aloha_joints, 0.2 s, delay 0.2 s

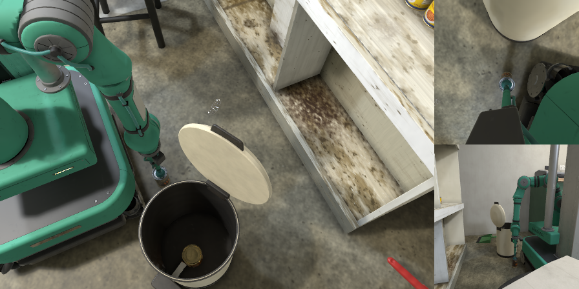R joints -73 25 59 93 2 3 44, 162 328 89, 0 0 -100, 42 -91 0, 0. Torso joints 64. Camera 613 336 1173, -39 18 -90, 41 91 0
[-1.266, 0.444, 1.026, 1.623, 0.027, 0.056, 0.774, 0.00, 0.064]

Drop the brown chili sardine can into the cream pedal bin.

[-1.267, 0.424, 1.020, 1.642, 0.017, 0.064, 0.783, 0.00, 0.064]
